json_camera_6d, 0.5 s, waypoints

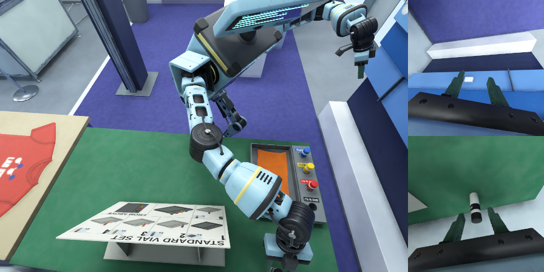R 219 386 544, -1 88 48, 99 7 -10, 52. L 762 -309 900, 46 67 59, 48 -74 47, 52. Base. Camera 760, -4 -55 -83
{"right": {"position": [0.219, 0.386, 0.544], "rotation": [0.119, -0.476, 0.871, 0.993, 0.069, -0.098], "gripper": 0.052}, "left": {"position": [0.762, -0.309, 0.900], "rotation": [-0.750, -0.065, 0.659, 0.479, -0.740, 0.472], "gripper": 0.052}, "base": [0.000, 0.000, 0.000]}

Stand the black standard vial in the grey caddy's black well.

{"right": {"position": [0.219, 0.415, 0.559], "rotation": [0.115, -0.480, 0.870, 0.993, 0.061, -0.098], "gripper": 0.052}, "left": {"position": [0.762, -0.309, 0.900], "rotation": [-0.750, -0.065, 0.659, 0.479, -0.740, 0.472], "gripper": 0.052}, "base": [0.000, 0.000, 0.000]}
